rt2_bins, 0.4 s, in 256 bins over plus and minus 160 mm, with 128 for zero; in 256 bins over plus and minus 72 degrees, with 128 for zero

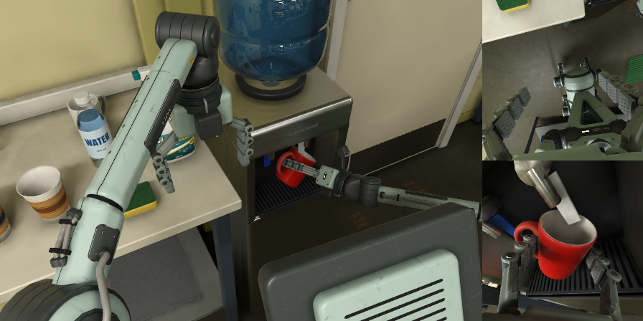R 719 -255 749, 90 28 -33, -2 -75 -67, 77. L 475 82 1112, 0 0 -100, 0 -100 0, 116. Camera 40 210 1587, 65 -28 -71, -43 -90 -3

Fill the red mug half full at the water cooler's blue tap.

0 123 143 128 129 131 139 114 128 128 128 128 128 128 0
